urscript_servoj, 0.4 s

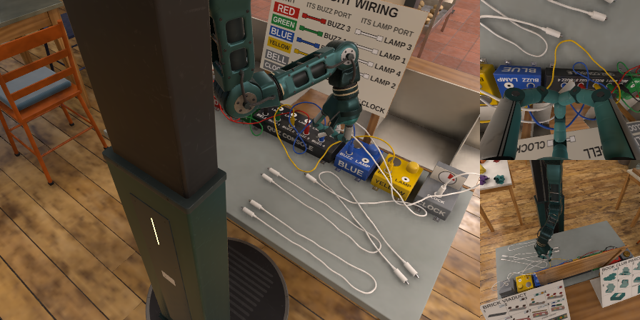R joints 29 -2 106 -23 -96 -99, 351 -151 134, 20 22 -96, 36 89 28, 1, tips 0 -10 137, 5 3 135, -9 5 137. Torso joints 808. Base. Camera -417 -411 781, 57 43 -70, 60 -80 1
servoj([0.5057, -0.0291, 1.8587, -0.4059, -1.6828, -1.7216])
rq_move(254)
set_thumb([0.000, -0.010, 0.137])
set_index([0.005, 0.003, 0.135])
set_middle([-0.009, 0.005, 0.137])
set_torso([0.808])
set_base([0.000, 0.000, 0.0000])

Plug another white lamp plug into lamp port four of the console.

servoj([0.3638, -0.0619, 1.9881, -0.4609, -1.5563, -1.7759])
rq_move(252)
set_thumb([0.000, 0.005, 0.125])
set_index([-0.010, -0.006, 0.121])
set_middle([0.009, -0.005, 0.120])
set_base([0.000, 0.000, -0.0002])
